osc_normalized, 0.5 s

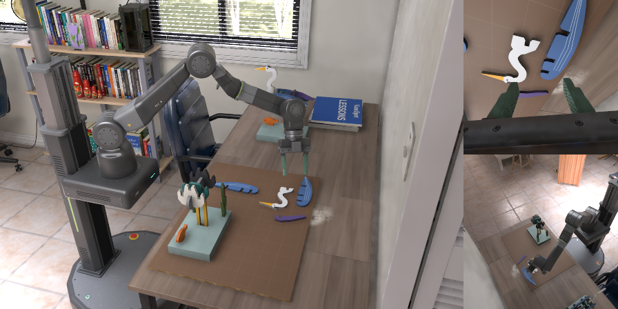R 742 100 109, 15 -37 -92, 92 39 -1, 64. Base. Camera 946 -1160 952, -28 81 -52, 95 32 -3

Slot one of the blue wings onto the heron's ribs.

[0.223, 0.008, -0.175, -0.009, -0.010, -0.521, -0.17, 0.000, 0.000, 0.000]
